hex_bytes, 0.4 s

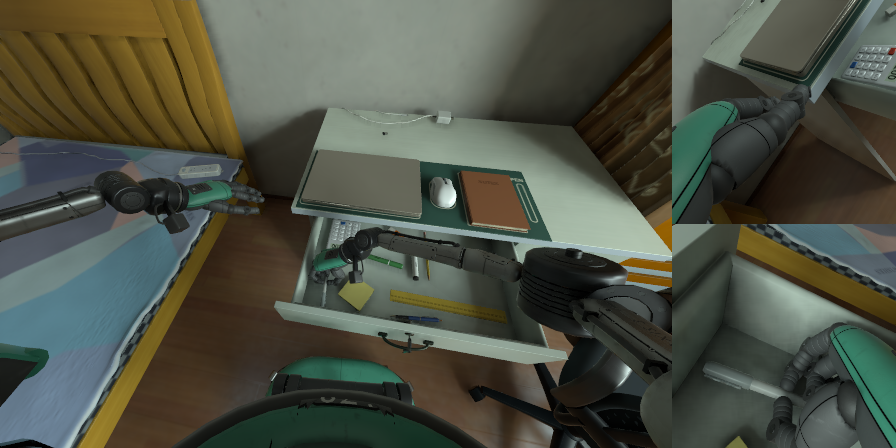R -38 640 244, -5 97 -25, -98 0 21, 0, tips 18 36 106, 19 56 108, 7 44 63, -10 41 57, -22 41 52. L -257 443 339, 6 100 7, -62 10 -78, 27, tips 69 -87 87, 32 -125 114, 6 -134 119, -20 -126 113, -44 -106 98. Base. Head 4 46. Camera 1262, -1 81 58, 100 1 0

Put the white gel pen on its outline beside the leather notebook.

83E8026FC800800800FEE8008008008077E87F88008008007F58177ED7FA80F7F1800800800800800800B74800800800800800800800800800800800800800800800800800800800800
